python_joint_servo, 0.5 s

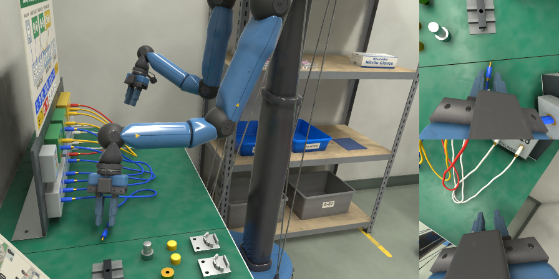R joints 35 -2 119 28 -108 -66, 422 -334 148, 34 30 -89, 67 -74 0, 24. L joints 6 13 81 -24 -84 69, 541 359 40, 12 43 -90, 96 -26 0, 24. Torso joints 737. Base. Camera 528 1146 613, -29 -87 -39, -96 28 7
right.servo_j([0.608, -0.036, 2.071, 0.481, -1.881, -1.157])
right.gripper.move(0.024)
left.servo_j([0.111, 0.227, 1.408, -0.428, -1.462, 1.203])
left.gripper.move(0.024)
torso.move(0.737)
base.move(0.000, 0.000, 0.000)

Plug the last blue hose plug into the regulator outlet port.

left.servo_j([0.121, 0.240, 1.322, -0.435, -1.395, 1.233])
